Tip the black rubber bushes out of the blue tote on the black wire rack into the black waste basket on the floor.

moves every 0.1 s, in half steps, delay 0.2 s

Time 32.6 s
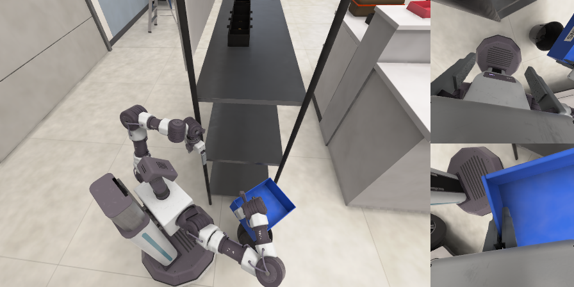C550 R516776354462590521579520558003e542718278 L466717409500600500571500430104e399651420

R498454499e500456500 L497454501e504458500
R500446500e499450502 L498448499e503452495
R500440500e499446502 L498442499e499450486
R500442500e501448503 L497444501e498450487
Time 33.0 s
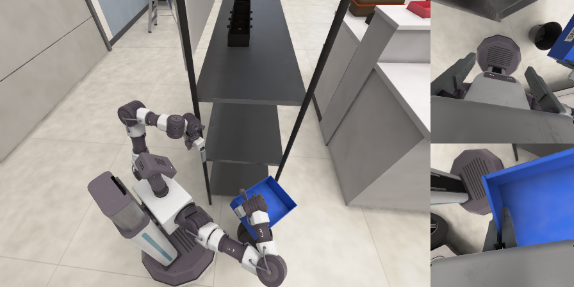C550 R516769354462590521579520558003e542711278 L466710409500600500571500430104e400644421

R497446501e501450503 L496448500e500452493
R497446501e501450503 L497450501e499452495
R498448499e499452502 L497452501e500454496
R500454500e500454500 L497454501e503456502
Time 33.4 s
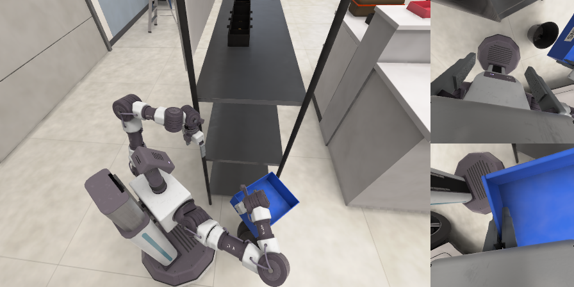C550 R516758354462590521579520558003e542701278 L466699409500600500571500430104e399634418

R500454500e500454500 L498456499e505456503
R499450502e501452503 L498452499e503454499
R498452499e502454501 L496454500e503456502
R498452499e500452500 L496452500e502454501
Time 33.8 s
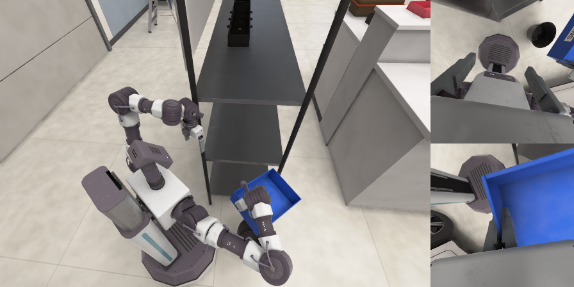C550 R516748354462590521579520558003e542691278 L466690409500600500571500430104e399625418

R498450499e500450500 L497452501e501454498
R499450502e501450503 L497452501e503454499
R500450500e501452503 L497452501e503454499
R500452500e502452501 L497454501e505454503
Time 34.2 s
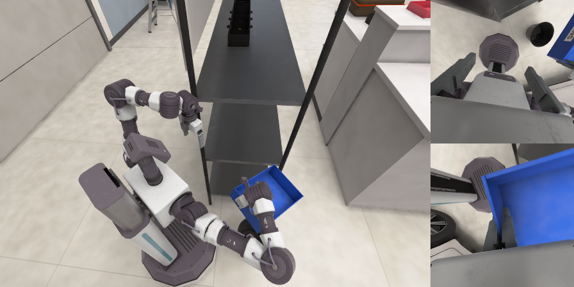C550 R516739354462590521579520558003e542682278 L466680409500600500571500430104e399615418

R498450499e500452500 L497452501e503454499
R497448501e499450502 L497452498e502454497
R497452501e501454503 L496454500e501456498
R500452500e501454503 L496454500e503456499
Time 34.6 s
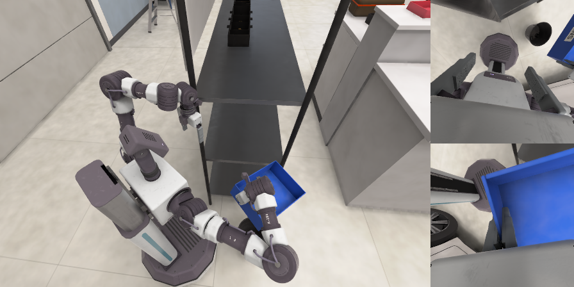C550 R516731354462590521579520558003e542673278 L466672409500600500571500430104e399606418

R500452500e500454500 L497452501e503454499
R500450500e500452500 L498452499e504454500
R497452501e500452500 L497454498e505454503
R498452499e501452503 L496454500e503454502
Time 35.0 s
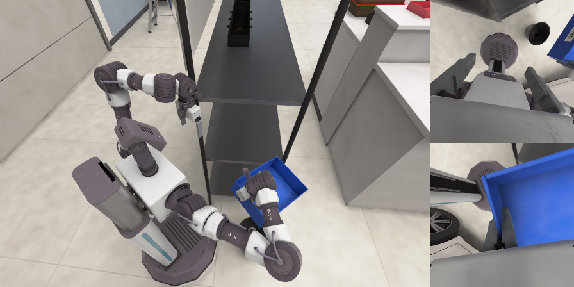C550 R516720354462590521579520558003e542664278 L466662409500600500571500430104e399597418

R498450499e501452503 L496452502e503454502
R498450499e501450503 L497452501e504454500
R497448501e499450502 L497452501e502454497
R497452501e501452503 L496454500e503456499
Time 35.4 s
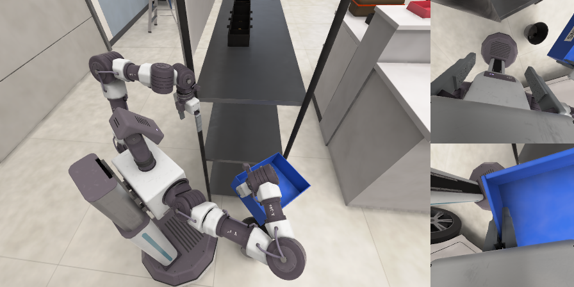C550 R516711354462590521579520558003e542654278 L466653409500600500571500430104e399587418

R499452502e501454503 L496454500e503456502
R498458499e502456501 L496460500e507458511
R500464500e500458500 L497466501e510460515
R498474499e500468500 L497474501e507470511
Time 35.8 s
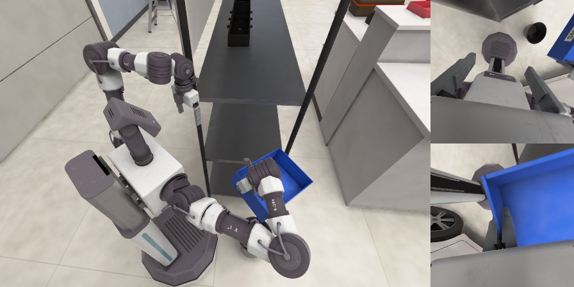C550 R516702354462590521579520558003e542645278 L466643409500600500571500430104e399578419

R497480501e502480501 L497482501e503482502
Re501492503 Le501492498
hold
hold
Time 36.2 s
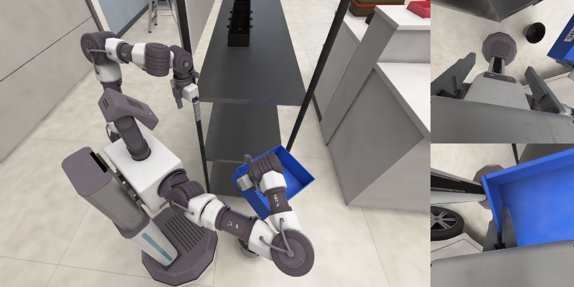C550 R516697354462590521579520558003e542639278 L466638409500600500571500430104e400572421

R500494500 L497496498
R500488500e499490502 L497492498e503492499
R500482500e501480503 L496484500e504484500
R497474501e501472503 L496474500e503476502
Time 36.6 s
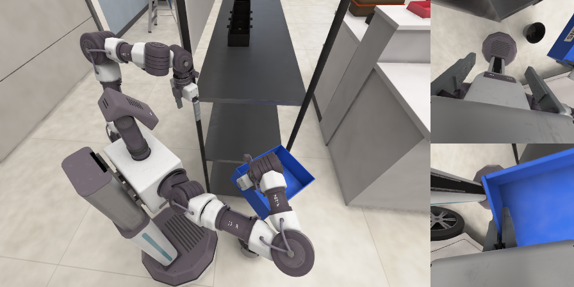C550 R516696354462590521579520558003e542639278 L466638409500600500571500430104e399572421

R497466501e501466503 L496466500e504470500
R498456499e502458501 L497460501e503460499
R498450499e500452500 L497454501e504454498
R498444499e499448502 L496446500e501450494
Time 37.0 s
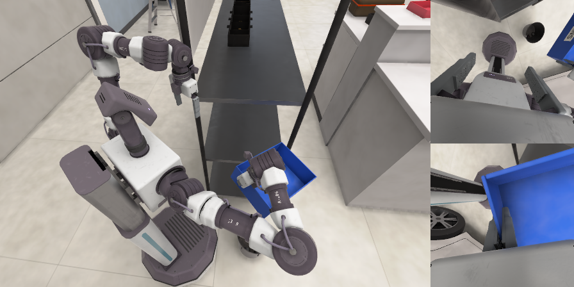C550 R516691354462590521579520558003e542634278 L466632409500600500571500430104e399567421

R497438501e501446503 L496438500e497448482
R497438501e501446503 L496440500e497448482
R497446501e501450503 L496450500e501452494
R498450499e501452503 L496452500e504454498
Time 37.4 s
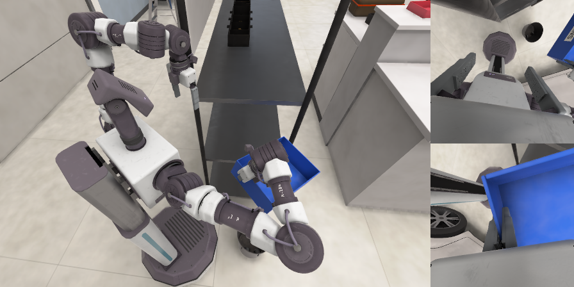C550 R516680354462590521579520558003e542624278 L466621409500600500571500430104e399558419

R500452500e502452501 L497454501e505456503
R498452499e500452500 L497454501e504456500
R497450501e499452502 L496452500e504454498
R497452501e501452503 L496454500e504454500
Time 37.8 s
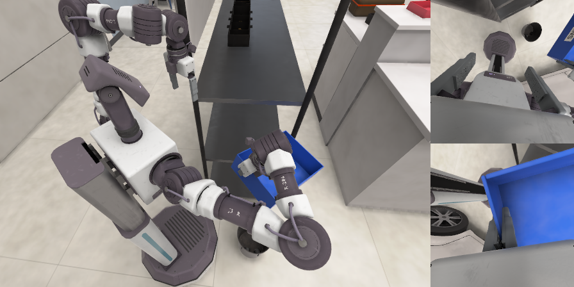C550 R516670354462590521579520558003e542615278 L466612409500600500571500430104e399548418

R497452501e501452503 L496452500e504454500
R498450499e501452503 L496452500e504454498
R498450499e501452503 L496452500e504454498
R498448499e499452502 L496452500e502454497
